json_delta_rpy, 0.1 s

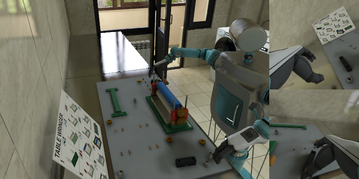R 384 -467 70, 28 41 -87, 83 -56 0, 96, tips 15 -11 123, 21 103 125, 4 104 126. L 452 370 180, 18 -21 -96, -97 -20 -14, 60, tips 15 -10 124, 21 -84 125, 5 -84 126. Base. Camera 851 747 713, -20 -84 -50, -97 25 -2

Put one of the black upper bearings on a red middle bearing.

{"right": {"position": {"x": 0.1, "y": 0.5, "z": -5.0}}}
